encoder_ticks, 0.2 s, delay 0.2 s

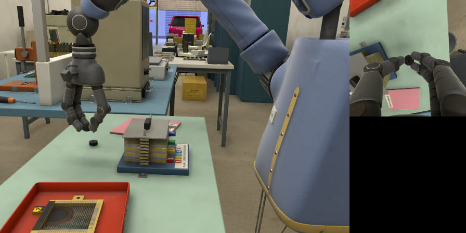R joints 141 12 -126 108 -52 40 -153, 686 29 111, 1 0 -100, 91 -41 1, 14, tips 0 -19 176, 15 17 177, -15 18 178. Torso joints 462. Base. Camera 455 829 379, -1 -96 -29, -100 0 3
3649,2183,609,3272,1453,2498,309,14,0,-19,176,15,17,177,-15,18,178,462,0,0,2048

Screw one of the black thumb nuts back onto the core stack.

3712,2193,674,3339,1451,2542,309,0,0,-16,175,15,16,177,-15,15,177,463,0,0,2048
